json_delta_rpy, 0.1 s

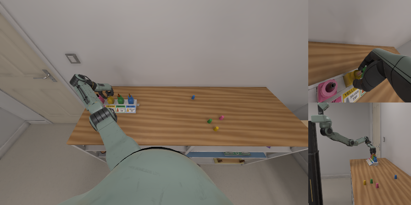R 672 438 123, 0 0 -100, 69 -73 0, 21, tips 19 28 149, 20 83 150, 9 54 84, -14 51 75. Base. Head 5 50. Camera 107 7 758, 64 5 -77, 8 -100 0

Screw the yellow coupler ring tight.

{"arm": {"position": {"x": -0.2, "y": 0.3, "z": -0.5}, "thumb": {"thumb_x": -7.0, "thumb_y": 2.3, "thumb_z": 0.1}, "index": {"index_x": 6.6, "index_y": -1.9, "index_z": 0.0}}}
